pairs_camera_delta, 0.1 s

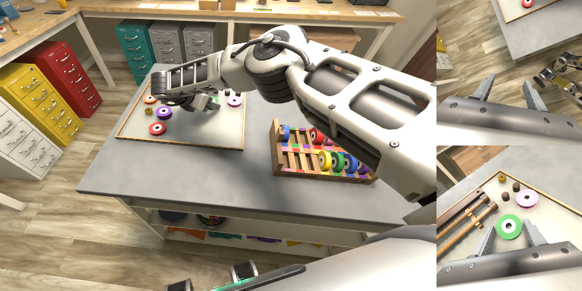R -30 -150 631, 50 -2 87, 74 52 -41, 60. L -389 27 248, 7 31 95, 76 60 -25, 61. Base. Head -14 52. Camera 428, 0 -62 -79

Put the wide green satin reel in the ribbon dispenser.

R: position x=+0 y=+0 z=+0 grip=-12 | L: position x=+0 y=+0 z=+0 | base forward=+0 left=+0 turn_left=+0.0
